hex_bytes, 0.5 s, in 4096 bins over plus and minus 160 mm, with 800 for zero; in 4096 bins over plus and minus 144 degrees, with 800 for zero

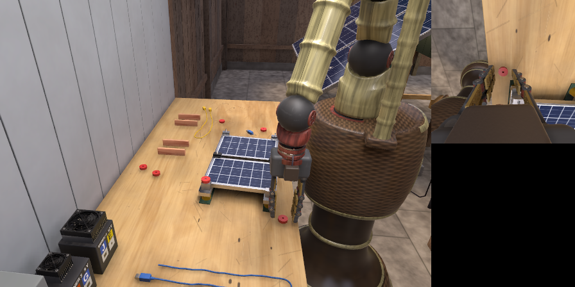R 177 545 635, 1 100 0, -99 1 11, 43. Base. Camera 584, 0 47 88, 100 1 0

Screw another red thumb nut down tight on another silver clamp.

7FB7F68AF7FF804800E4B800800800
